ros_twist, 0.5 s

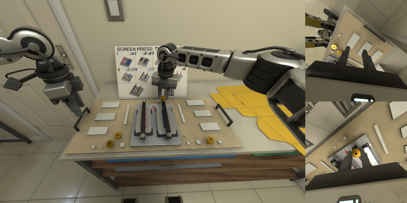R 525 -70 906, 0 0 -100, -34 -94 0, 25. L 390 253 969, 0 -1 -100, 94 35 0, 38. Base. Camera 124 -3 1231, 75 -2 -66, -3 -100 0

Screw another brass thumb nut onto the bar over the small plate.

right_twist: {linear: {x: 0.000, y: 0.000, z: -0.001}, angular: {x: 0.00, y: 0.00, z: 0.00}}
right_gripper: {position: 0.021}
left_twist: {linear: {x: -0.029, y: -0.037, z: -0.018}, angular: {x: 0.00, y: 0.00, z: 0.07}}
left_gripper: {position: 0.038}
cmd_vel: {linear: {x: 0.000, y: 0.000}, angular: {z: 0.000}}
